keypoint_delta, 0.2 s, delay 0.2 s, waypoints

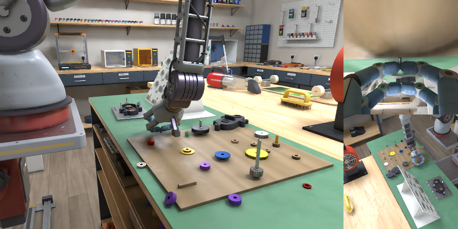R -45 262 802, -32 64 69, -91 -1 -41, 0, tips 18 -9 131, 18 8 131, -18 7 130, -18 -6 130. Base. Camera 289, 0 27 96, 100 0 0

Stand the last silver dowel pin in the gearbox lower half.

R502497496497502497505502500t500502500i500497498m500498499r500502499 B500500500
